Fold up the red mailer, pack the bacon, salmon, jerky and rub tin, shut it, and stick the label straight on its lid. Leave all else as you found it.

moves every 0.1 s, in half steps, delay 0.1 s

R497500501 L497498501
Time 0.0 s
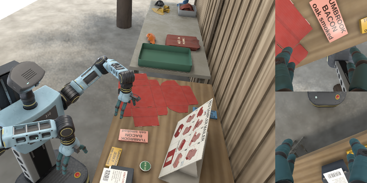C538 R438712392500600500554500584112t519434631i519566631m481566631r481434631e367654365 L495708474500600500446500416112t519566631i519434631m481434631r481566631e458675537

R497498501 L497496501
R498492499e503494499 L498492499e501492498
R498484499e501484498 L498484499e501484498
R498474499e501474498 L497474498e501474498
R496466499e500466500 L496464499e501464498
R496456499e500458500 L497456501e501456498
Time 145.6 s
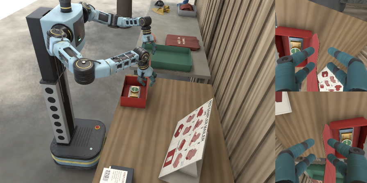C538 R527681504526593524407518531025t519479631i519521631m481521631r481479631e448630449 L535681594522593471597482514026t519521631i519479631m481479631r481521631e464650656

R502572521t500504501i500495500m500495500r500505500 L500570478t500494500i500505500m500505500r500495500
R500550514 L496550485
Rt500505500i500495500m500495500r500505500 L495524494t500494500i500505500m500505500r500495500
Rt500506500i500495500m500495500r500505500 L496506499t500494500i500505500m500505500r500495500
Rt500506500i500495500m500495500r500505500 Lt500494500i500505500m500505500r500495500
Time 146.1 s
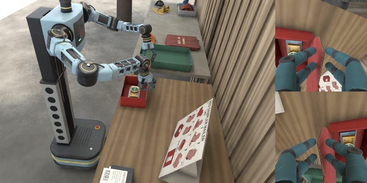C538 R528693508524594525406516531018t519483631i519517631m481517631r481483631e450635452 L535693590520594471598483514017t519516631i519483631m481482631r481517631e464654653

R497500501t500505500i500495500m500495500r500505500 Lt500494500i500505500m500505500r500495500
Rt500506500i500495500m500495500r500505500 Lt500494500i500505500m500505500r500495500
Rt500501500i500495500m500499500r500505500 Lt500499500i500505500m500501500r500495500
Ri500495500m500501500r500505500 Li500505500r500495500
Ri500495500r500505500 Lt500501499i500505500r500495500
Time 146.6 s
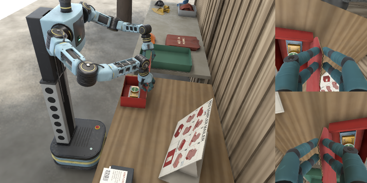C538 R528694508525594525406516531003t519490632i519509631m481512632r481490631e450635452 L535694590520594471598483514002t519508632i519490631m481488632r481510631e464654653

Rt500506497i500494497m500492497r500506497 Lt500497499i500501500m500502499r500499500
Rt500517492i500481489m500477489r500519489 Lt500487495i500513493m500517493r500487493
Rt499524486i500470478m500466479r500529479 Lt500478489i500526483m500529483r500474483
Rt499525485i500467475m500465476r500531476 Lt500474484i500534474m500536475r500467475
R496496499498504499500r500531476 L496498499500496500500r500469476
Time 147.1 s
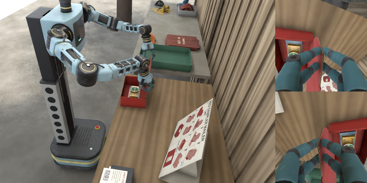C538 R528694508525594525406516531000t519492631i519506630m481510631r481495630e450635452 L535694590520594471598483514000t519507631i519493631m481490631r481505630e464654653

R488496504497522498500t500524486e497490493 L487498498501478498500m500534476
R477496509495542497500 L475498495502456497500
R468496512495558497500 L466496493503442495500
R464496517495564497500 L462496491505436496500
R464498521498566499500 L461498486504434498500
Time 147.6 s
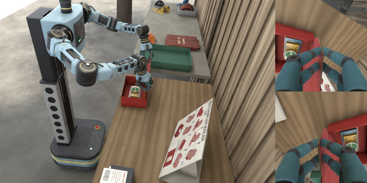C538 R525694509530594517414518548000t519492630i519505630m481508630r481496630e450634451 L532694590526594477593482532000t518507631i519494630m481491630r481504630e462656654

R466500525500566500500 L462500481500434500500
R466500528504566501500 L463502480494434501500
R467502531507564500500 L463502477492436502500m500532478
R468502532511564498500 L464502475487436501500
R470502533515562496500m500469478r500532475 L464504475484436499500
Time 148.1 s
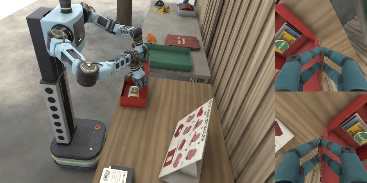C538 R519694512535594504443518580000t519492630i519505630m481508630r481495630e451636452 L526694588534594490571482568000t519507631i519494630m481492630r481505630e461660651

R470504533519562494500 L465504473481438496500
R472506534521560490500 L468506473478440492500r500468475
R472508534525558485500 L468508473475442490500
R472512534525556481500 L468512473473444486500
R467518533525550474500e489530502 L464518475469448478500
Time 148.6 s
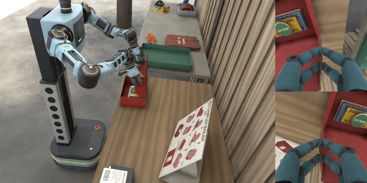C538 R513695518540592498490507599000t519493630i519505630m481507630r481494630e451640454 L518696583540591496528492596000t519506630i519494630m481492630r481505630e457667647

R462526530525544464500 L459524479468456468500
R454536524518530452500 L451536486472468456500
R448548520511518445500 L447546493479482446500
R447558514503506439500t500522488i500467475r500531477 L446556497486494439500t500478486r500469477
R447566510497498437500 L448562501494500435500
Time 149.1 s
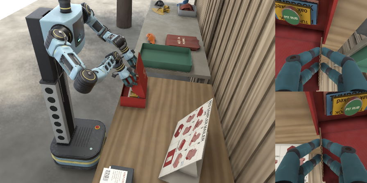C538 R505701523563578496519490598000t519494630i519506630m481508630r481495629e447649454 L510701579563578493498510599000t519505630i519493630m481492630r481504629e444674651

R452572506491494436500 L452568503496506434500
R458570505489492439500t500517491i500473482m500475484r500525484 L456568504501510438500i500535473m500533477
R469552503492492456500t500506497i500490495m500491496r500509496 L468548500501510457500
Rt500499500i500501500m500501500r500499500 L480526498501508477500
R491512503t500497500i500503500m500503500r500497500
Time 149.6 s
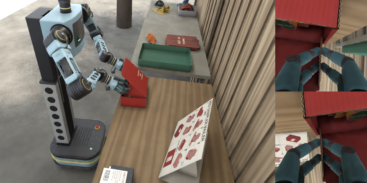C538 R498712524589546494513488598000t519493630i519506630m481508630r481495629e438662457 L503713580589546491504512599000t519505630i519493630m481492630r481504629e427677657

Rt500495500i500504500m500505500r500496500
Rt500492500i500509500m500508500r500492500
Rt500491500m500506500r500491500
Rt500492501m500504501r500491501
R494498498500498500500r500496501
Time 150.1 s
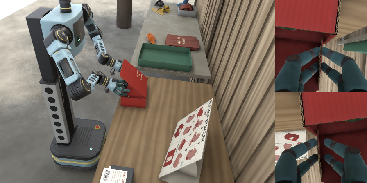C538 R496715524591540495510488599015t519483630i519515631m481515630r481486630e437663457 L501715580591540489507512599000t519505630i519493630m481492630r481504629e426677657

R471486497501490498500r500500501e494484481
R446476490498482496500t500496500i500504500m500504500r500497500
R435474467484472489500t500499500m500504500
R440480446466466479500
R448486430454462471500t500502500r500499500
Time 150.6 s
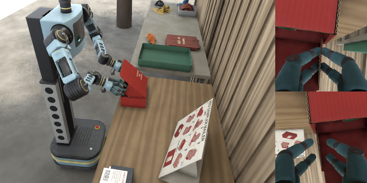C538 R489712523592538503501490599026t519477631i519519631m481519631r481480631e434659452 L501715580591540488507512599000t519505630i519493630m481492630r481504629e426677657

R455486428448460467500
R468478444448458467500
R481466468448454467500
R490458483449452468500 L498500499
R494454491451450469500
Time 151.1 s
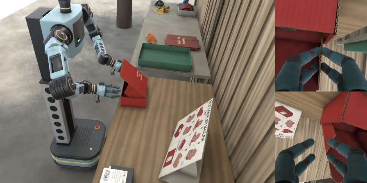C538 R481707511595521521474528592026t519479631i519521631m481521631r481479631e423647440 L501714580591540488507512599000t519505630i519493630m481492630r481504629e426677657

R494454491451450469500
R493452495451450469500e435446475
R495444511451450469500 Lt500479487
R497434529451452469500
R503428548454454471500
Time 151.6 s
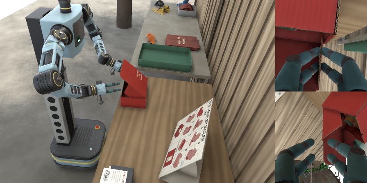C538 R480696511586513549455565561026t519479631i519521631m481521631r481479631e412635434 L501714580591540488507512599000t519505630i519493630m481492630r481504629e426677657

R510432556461460476500
R509452543475474483500
R503474524487486491500
hold
hold
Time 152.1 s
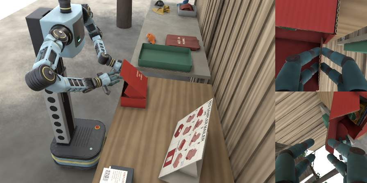C538 R481685520574515565456584531026t519479631i519521631m481521631r481479631e407630433 L501714580591540488507512599000t519506630i519493630m481492630r481504629e426677657

hold
R514514519
R528526541501500498500t500504500i500496500m500496500r500504500
R538536555t500506498i500490497m500490497r500510497 Lt500479488i500535472r500470478
R538536555t500503500i500497500m500497500r500503500
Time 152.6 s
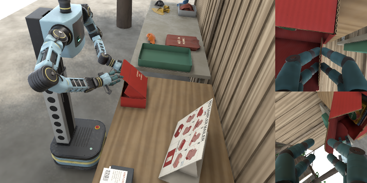C538 R483686523574515566456585530024t519480631i519520631m481520631r481480631e412632433 L501714580591540489507512599000t519506630i519493630m481492630r481504629e426677657

R526524540t500508498i500489496m500488496r500511496
Rt500502501i500499501m500498501r500502501 Lt500484492i500528481m500526484r500476485
Rt500503501i500498501m500498501 Lt500494498i500511495m500510496r500491496
R497500501498500499500t500502501i500500502m500499502r500500502 Lt500501500i500499500m500499500r500501500
Rt500504500i500498501m500497501r500502501 Lt500503500i500497500m500497500r500503500
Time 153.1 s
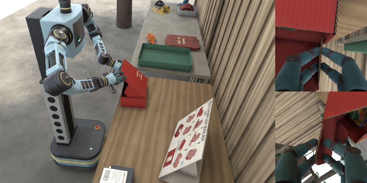C538 R489691530574515566456585530010t519487631i519512630m481512630r481488630e422639437 L501714580591540488507512599000t519506630i519493630m481491631r481505629e426677657

Rt500505500i500497501m500496500r500503501 Lt500505500i500495500m500495500r500505500
Rt500504500i500496500m500495500r500504500 Lt500509500i500492500m500492500r500510501
Rt500499500i500496500m500495500r500505500 Lt500509500m500494500r500511501
Ri500495500m500501500r500505500 Lt500508500m500497500r500507501
Rt500501499m500498499r500501499
